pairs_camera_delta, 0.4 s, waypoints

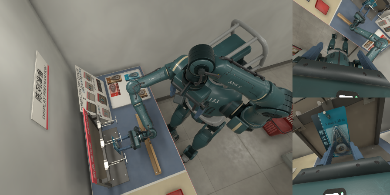R -162 292 957, -94 35 -4, -30 -73 61, 52. L 139 22 562, 1 55 84, -64 -64 43, 110. Base. Camera 1106, -1 -55 -84

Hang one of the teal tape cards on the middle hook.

R: position x=-36 y=+12 z=-3 rotation rx=-2.6 ry=-6.7 rz=+4.6 grip=-3 | L: position x=+0 y=+0 z=+0 | base forward=+0 left=+0 turn_left=+0.0
